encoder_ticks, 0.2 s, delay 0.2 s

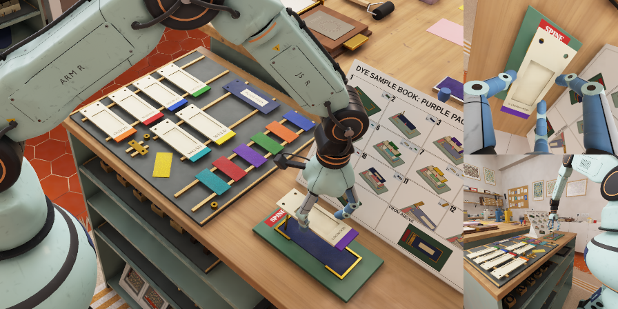R joints 35 42 93 7 39 -40, 440 -319 87, 2 0 -100, 100 -1 2, 64, tips 0 -51 146, 30 18 146, -28 18 147. Torso joints 303. Base. Camera -174 -639 880, 53 48 -70, 70 -72 3
2451,2529,3104,2122,2495,1594,64,0,-51,146,30,18,146,-28,18,147,303,0,0,2048

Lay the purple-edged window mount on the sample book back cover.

2462,2550,3082,2120,2494,1584,49,0,-39,145,29,10,145,-27,11,146,303,0,0,2048
